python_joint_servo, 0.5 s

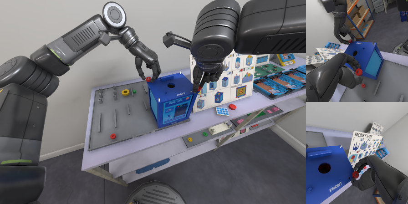R joints 141 22 -110 107 90 -87 104, 490 -77 222, 0 -2 -100, 91 -42 1, 25, tips 14 27 124, 24 67 125, 6 67 125, -10 40 63, -21 40 56. L joints 110 37 -79 79 124 -84 -48, 523 122 219, 1 -1 -100, 8 100 -1, 25, tips 15 -27 124, 24 -67 125, 6 -67 125, -10 -40 61, -21 -40 56. Torso joints 189. Base. Head 12 38. Camera 156 19 471, 67 16 -73, 20 -98 -3
right.servo_j([2.464, 0.384, -1.914, 1.869, 1.573, -1.524, 1.810])
right.gripper.move(0.025)
right.move_thumb(0.014, 0.027, 0.124)
right.move_index(0.024, 0.067, 0.125)
right.move_middle(0.006, 0.067, 0.125)
right.move_ring(-0.010, 0.040, 0.063)
right.move_little(-0.021, 0.040, 0.056)
left.servo_j([1.920, 0.654, -1.386, 1.379, 2.162, -1.459, -0.845])
left.gripper.move(0.025)
left.move_thumb(0.015, -0.027, 0.124)
left.move_index(0.024, -0.067, 0.125)
left.move_middle(0.006, -0.067, 0.125)
left.move_ring(-0.010, -0.040, 0.061)
left.move_little(-0.021, -0.040, 0.056)
torso.move(0.189)
base.move(0.000, 0.000, 0.000)
head.move(0.202, 0.663)

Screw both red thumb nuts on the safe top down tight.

right.servo_j([2.309, 0.699, -1.771, 1.920, 1.645, -1.081, 0.672])
right.gripper.move(0.026)
right.move_index(0.024, 0.066, 0.125)
right.move_middle(0.006, 0.068, 0.125)
right.move_ring(-0.010, 0.040, 0.065)
right.move_little(-0.022, 0.040, 0.059)
left.servo_j([2.290, 0.782, -1.821, 1.820, 1.726, -1.015, 0.447])
left.move_thumb(0.015, -0.028, 0.124)
left.move_index(0.023, -0.068, 0.125)
left.move_ring(-0.010, -0.040, 0.066)
left.move_little(-0.022, -0.040, 0.059)
